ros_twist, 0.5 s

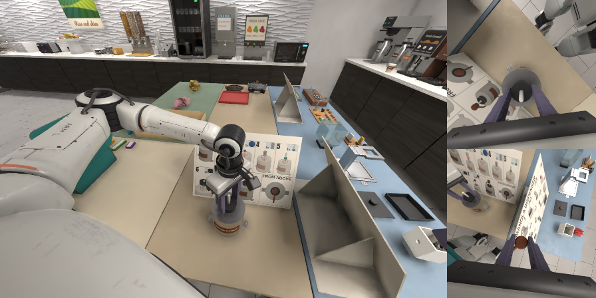R 386 -216 360, 26 15 -95, 50 -87 0, 32. L 384 161 135, 0 0 -100, -96 27 -1, 55. Base. Head 30 40. Camera 144 42 594, 66 38 -64, 50 -87 0

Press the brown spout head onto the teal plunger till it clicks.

right_twist: {linear: {x: 0.000, y: 0.000, z: 0.000}, angular: {x: 0.00, y: 0.00, z: 0.00}}
right_gripper: {position: 0.023}
left_twist: {linear: {x: 0.000, y: 0.000, z: -0.001}, angular: {x: 0.01, y: -0.01, z: -2.06}}
left_gripper: {position: 0.048}
cmd_vel: {linear: {x: 0.000, y: 0.000}, angular: {z: 0.000}}
head: {pan: 0.00, tilt: 0.00}
